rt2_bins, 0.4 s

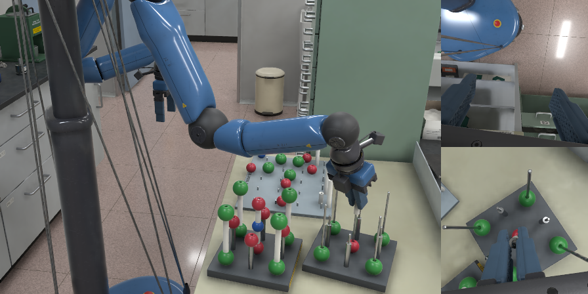R 491 -530 165, 40 19 -90, 43 -90 0, 11. L 196 216 148, 0 0 -100, 54 84 0, 94. Base. Camera -114 -1432 761, 27 87 -41, 96 -29 0

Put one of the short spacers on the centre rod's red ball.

0 128 128 79 128 128 128 230 128 128 128 128 128 128 0 128 128 128
